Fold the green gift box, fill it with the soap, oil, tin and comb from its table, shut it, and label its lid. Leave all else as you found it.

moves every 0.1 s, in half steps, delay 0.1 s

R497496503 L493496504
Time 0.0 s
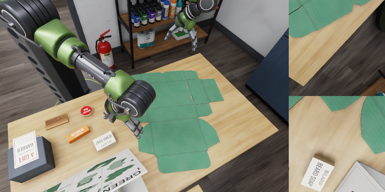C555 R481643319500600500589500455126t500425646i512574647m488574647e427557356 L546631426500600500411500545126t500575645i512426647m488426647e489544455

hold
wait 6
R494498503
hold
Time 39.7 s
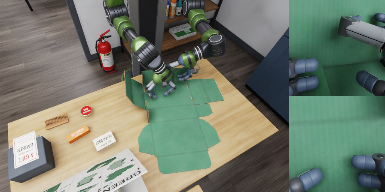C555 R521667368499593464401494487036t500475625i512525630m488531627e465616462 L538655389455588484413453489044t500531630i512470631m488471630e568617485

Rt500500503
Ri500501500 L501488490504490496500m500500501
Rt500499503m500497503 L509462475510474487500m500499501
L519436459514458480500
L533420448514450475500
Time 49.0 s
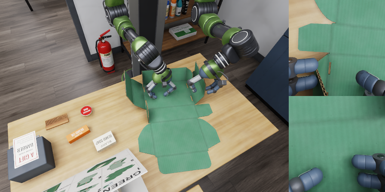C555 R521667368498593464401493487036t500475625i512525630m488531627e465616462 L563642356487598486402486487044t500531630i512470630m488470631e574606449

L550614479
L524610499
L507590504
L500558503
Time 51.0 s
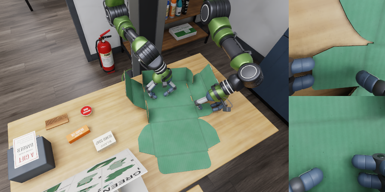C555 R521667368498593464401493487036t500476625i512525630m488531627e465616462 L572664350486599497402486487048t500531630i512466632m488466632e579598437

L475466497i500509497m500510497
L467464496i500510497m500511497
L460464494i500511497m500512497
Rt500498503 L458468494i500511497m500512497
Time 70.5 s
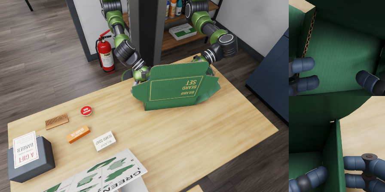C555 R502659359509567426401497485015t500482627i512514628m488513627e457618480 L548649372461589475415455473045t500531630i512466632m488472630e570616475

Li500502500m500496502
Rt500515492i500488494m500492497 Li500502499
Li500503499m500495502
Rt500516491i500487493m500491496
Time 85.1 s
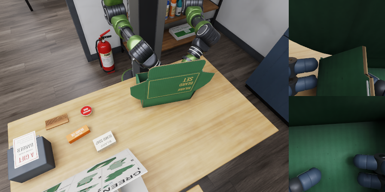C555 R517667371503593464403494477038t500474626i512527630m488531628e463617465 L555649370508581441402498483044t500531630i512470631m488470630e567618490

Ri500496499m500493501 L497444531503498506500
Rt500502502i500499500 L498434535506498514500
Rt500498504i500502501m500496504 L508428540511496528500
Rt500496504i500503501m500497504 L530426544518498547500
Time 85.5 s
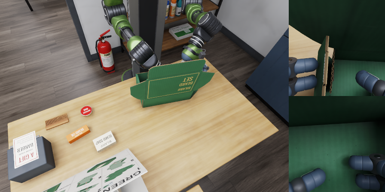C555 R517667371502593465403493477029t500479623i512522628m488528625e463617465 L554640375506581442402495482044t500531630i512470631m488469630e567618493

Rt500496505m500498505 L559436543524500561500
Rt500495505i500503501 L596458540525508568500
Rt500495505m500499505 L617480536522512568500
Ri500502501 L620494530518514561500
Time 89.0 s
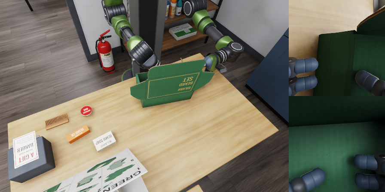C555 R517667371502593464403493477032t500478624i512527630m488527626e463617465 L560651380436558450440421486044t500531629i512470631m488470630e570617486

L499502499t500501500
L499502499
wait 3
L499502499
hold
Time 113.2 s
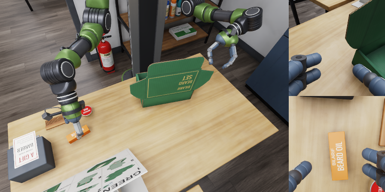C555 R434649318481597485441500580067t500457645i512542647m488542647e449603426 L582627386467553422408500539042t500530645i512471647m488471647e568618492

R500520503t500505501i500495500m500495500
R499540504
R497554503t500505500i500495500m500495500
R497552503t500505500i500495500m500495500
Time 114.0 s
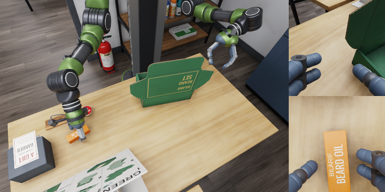C555 R434661318481597486441500581051t500466646i512534647m488534647e449603426 L582627386467553422408500539042t500530645i512471647m488471647e568618492

Rt500505500i500495500m500495500
R500500503t500505500i500495500m500495500
Rt500505500i500494500m500495500
Rt500505500i500494500m500495500
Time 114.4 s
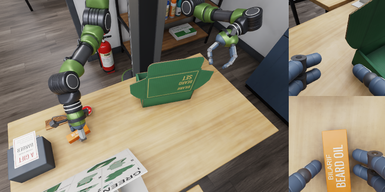C555 R434662319481597485441500580040t500471646i512528647m488528647e449603426 L582627386467553422408500539042t500530645i512471647m488471647e568618492

Rt500505500i500494500m500495500
Rt500505500i500494500m500495500
Rt500505500i500494500m500495500
Rt500501500i500499500m500495500
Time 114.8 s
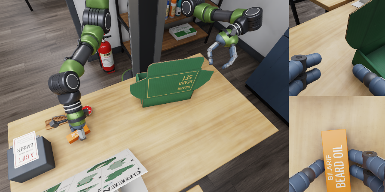C555 R434662319481597485441500580029t500477646i512522647m488523647e449603426 L582627386467553422408500539042t500530645i512471647m488471647e568618492

Rt500503499i500498499m500498499
Rt500507498i500495498m500496499
Rt500511496i500491497m500493498
Rt500512496i500490497m500492498
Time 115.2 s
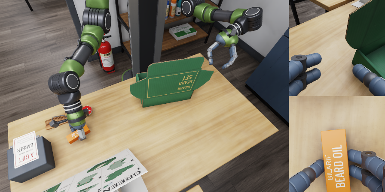C555 R434662319481597486441500580027t500478646i512521647m488521647e449603426 L582627386467553422408500539042t500530645i512471647m488471647e568618492

Rm500491497
Ri500490497
R506484509
R517458520500496500500
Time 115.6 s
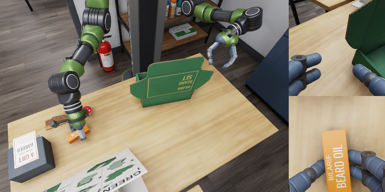C555 R434662319481597486441500580025t500479645i512521647m488521647e449603426 L582627386467553422408500539042t500530645i512471647m488471647e568618492

R538442544500488500500
R565440577499480499500
R586450604499474499500
R596454616499470499500
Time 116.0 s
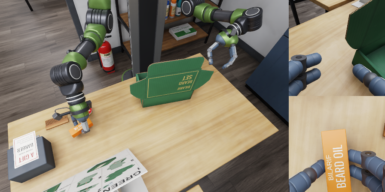C555 R439655325482597484436501577025t500479645i512521647m488521647e451607433 L582627386467553422408500539042t500530645i512471647m488471647e568618492

R599456619499468499500
R600456618500468497500
R604458613500466497500
R609462609501464499500
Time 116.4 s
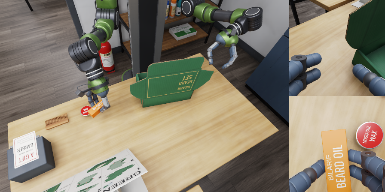C555 R457647345486597480423502564025t500479645i512521647m488521647e456614451 L582627386467553422408500539042t500530645i512471647m488471647e568618492

R616466602501462499500
R623470595501460499500
R631478587501456499500
R637484575500452500500
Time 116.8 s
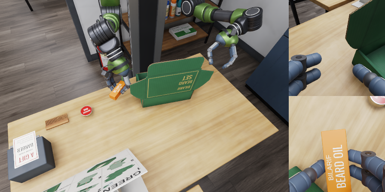C555 R476641363491597477411502546025t500479645i512521647m488521647e459617464 L582627386467553422408500539042t500530645i512471647m488471647e568618492

R645492561500450500500
R650498549501448501500
R654504536501446501500
R655508529501444501500
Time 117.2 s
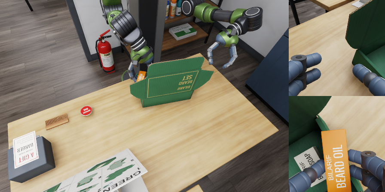C555 R501639374497597475402501518025t500479645i512521647m488521646e461617467 L582627386467553422408500539042t500530645i512471647m488471647e568618492

R650508523500448500500
R636508520500452500500
R603506516500464500500
R559502512500478500500
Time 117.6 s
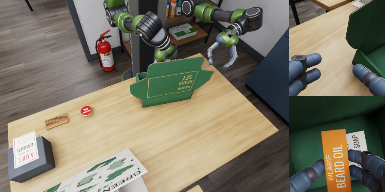C555 R527641378503597475401500487025t500479645i512521647m488521646e467616460 L582627386467553422408500539042t500530645i512471647m488471647e568618492

R524500504
hold
hold
hold
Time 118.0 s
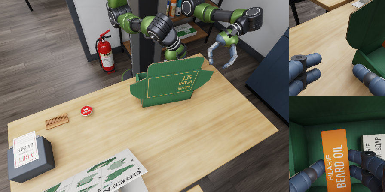C555 R534641379505597476403499478025t500479645i512521647m488521646e470615457 L582627386467553422408500539042t500530645i512471647m488471647e568618492

R499534501
R499570501
R497596503
R497594503
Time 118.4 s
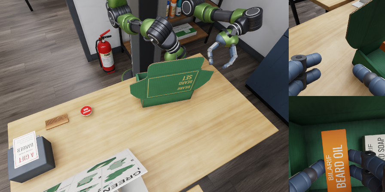C555 R535646379505597476403500478025t500479645i512521647m488521646e469615458 L582627386467553422408500539042t500530645i512471647m488471647e568618492

R497576503
R499552501
R499528501
hold
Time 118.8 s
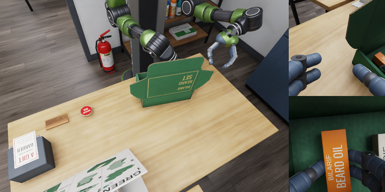C555 R534660379505597476403500478025t500479645i512521647m488521646e468616461 L582627386467553422408500539042t500530645i512471647m488471647e568618492

hold
hold
R497490503t500505499i500495499m500496499
R497474503t500501500i500499500m500500501
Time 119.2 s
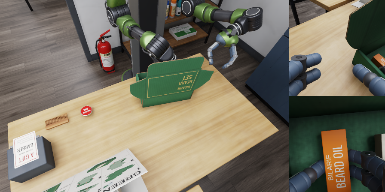C555 R534662379505597476403500478025t500479645i512521647m488521646e468616461 L582627386467553422408500539042t500530645i512471647m488471647e568618492

R497442506t500498500i500502500m500502500
R494416506t500497500i500503500m500503500
R472406503500502500500t500496499i500504499m500504499
R442412493500504500500t500492500i500508500m500507500
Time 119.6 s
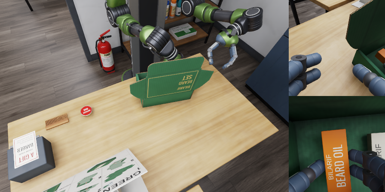C555 R534652380505597476403500478030t500476646i512523647m488523647e468616461 L582627386467553422408500539042t500530645i512471647m488471647e568618492

R407436480499506499500t500485500i500515500m500515500
R380462470497506500500t500478500i500522500m500522500
R366480464497506500500t500477500i500523500m500523500
R363486461496508501500
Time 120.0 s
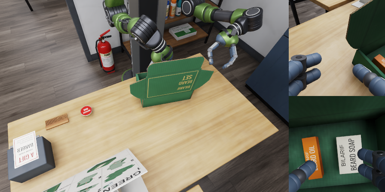C555 R518642376505597475402500481064t500459646i512540647m488540647e465616461 L582627386467553422408500539042t500530645i512471647m488471647e568618492

R363488461496508501500
R363494459496510501500
R364498457497510500500
R364504454497510500500
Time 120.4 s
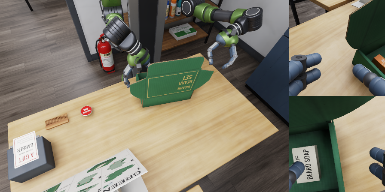C555 R494640368504596472401500486088t500447645i512552647m488552647e461617461 L582627386467553422408500539042t500530645i512471647m488471647e568618492

R364510454499512501500
R364514451499512501500
R367518449501512501500
R369522447501512501500
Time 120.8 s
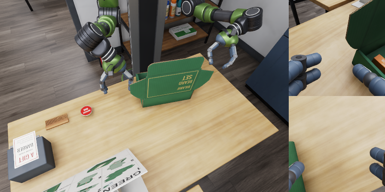C555 R470642360502596471400500492088t500447645i512552647m488552647e457616457 L582627386467553422408500539042t500530645i512471647m488471647e568618492

R370524449501514501500
R371524450501514501500
R383522453499512501500
R401520460499510501500
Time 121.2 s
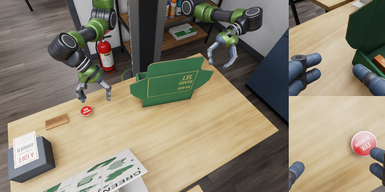C555 R447646350500596473400501500088t500447645i512552647m488552647e451613448 L582627386467553422408500539042t500530645i512471647m488471647e568618492

R436512476
hold
hold
hold
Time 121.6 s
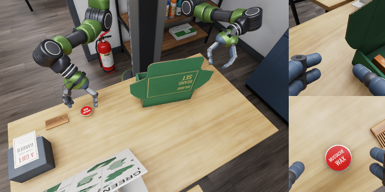C555 R437649346499596472400500503088t500447645i512552647m488552647e447611443 L582627386467553422408500539042t500530645i512471647m488471647e568618492

hold
hold
hold
R499522501t500504500i500497500m500496500
R499542504t500505500i500496500
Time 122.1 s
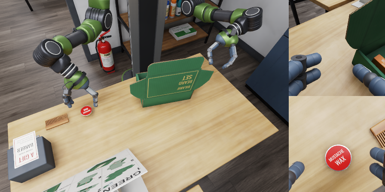C555 R437649346499596472400500503088t500447645i512552647m488552647e447611443 L582627386467553422408500539042t500530645i512471647m488471647e568618492

R499554504t500505500m500495500
R499552504t500505500i500496500m500495500
R499546501t500505500i500496500m500495500
R500540503t500505500i500496500m500495500
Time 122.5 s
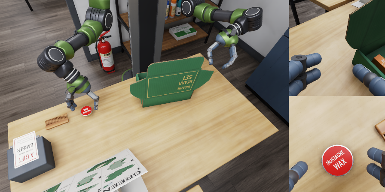C555 R436657346499596472400500503079t500452645i512548647m488547647e447611444 L582627386467553422408500539042t500530645i512471647m488471647e568618492

R500526503t500505500i500496500m500495500
R500512503t500505500i500496500m500495500
Rt500505500i500495500m500495500
Rt500505500i500495500m500495500
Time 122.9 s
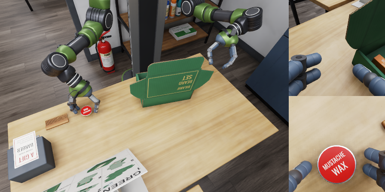C555 R436662346499596472400500503068t500458645i512544647m488542647e447612444 L582627386467553422408500539042t500530645i512471647m488471647e568618492

Rt500505500i500495500m500495500
Rt500505500i500495500m500495500
Rt500505500i500495500m500495500
Rt500505500i500495500m500495500
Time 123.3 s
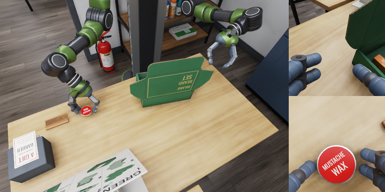C555 R436662346499596472400500503057t500464645i512539647m488536647e447612444 L582627386467553422408500539042t500530645i512471647m488471647e568618492

Rt500505500i500495500m500495500
Rt500505500i500495500m500495500
Rt500501500i500494500m500499500
Rt500499500i500494500
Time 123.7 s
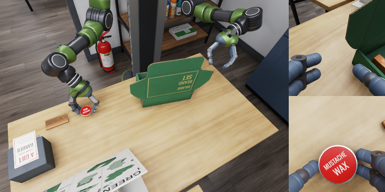C555 R436662346499596472400500503047t500468646i512533647m488532647e447612444 L582627386467553422408500539042t500530645i512471647m488471647e568618492

Rt500502500i500499500m500498500
Rt500508499i500497499m500495499
Rt500514497i500494498m500491498
Rt500515496i500490498m500489498
Rm500489497
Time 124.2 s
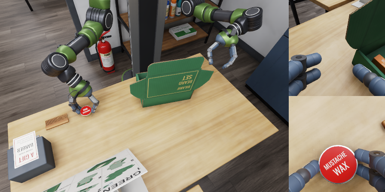C555 R436662346499596472400500503045t500470646i512531647m488531647e447612444 L582627386467553422408500539042t500530645i512471647m488471647e568618492

Ri500489497m500488497
hold
hold
R513472507
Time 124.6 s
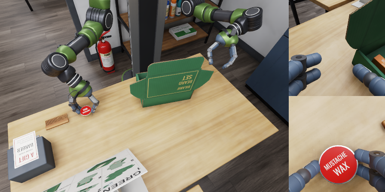C555 R436662346499596472400500503044t500470645i512531646m488531647e447612444 L582627386467553422408500539042t500530645i512471647m488471647e568618492

R531446514500498500500
R566432530500494500500
R599436546501490499500
R621440554501488499500
